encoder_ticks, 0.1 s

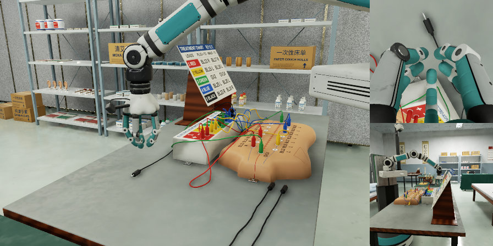R joints -61 65 60 0 56 93, 396 607 99, 0 -1 -100, 85 -53 0, 26, tips 0 -21 147, 20 -6 147, 12 17 146, -12 17 147, -20 -6 146. Torso joints 767. Base. Camera -458 756 395, 91 -30 -27, -32 -95 -1
1355,2785,2726,2048,2683,3107,26,0,-21,147,20,-6,147,12,17,146,-12,17,147,-20,-6,146,767,0,0,2048

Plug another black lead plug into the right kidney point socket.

1343,2845,2673,2052,2671,3208,26,0,-21,147,19,-6,147,12,17,146,-13,17,147,-20,-6,146,767,0,0,2048
